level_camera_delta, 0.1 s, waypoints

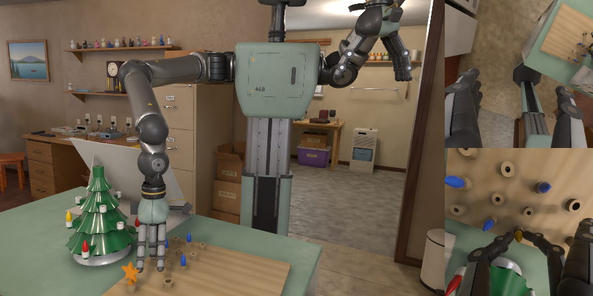R -166 428 739, 0 100 -4, 12 -4 -99, 14, tips 0 -17 145, 23 100 131, 0 14 147, -23 99 132. L 353 -31 764, 0 100 0, -100 0 9, 126, tips 0 76 145, 23 -74 147, 0 -74 147, -23 -74 147. Base. Camera 471, 0 20 98, 100 -2 0

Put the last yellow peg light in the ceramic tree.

R500500500500500500486t500505500i500502497m500496500r500503497 L500500500500500500500 B500500501
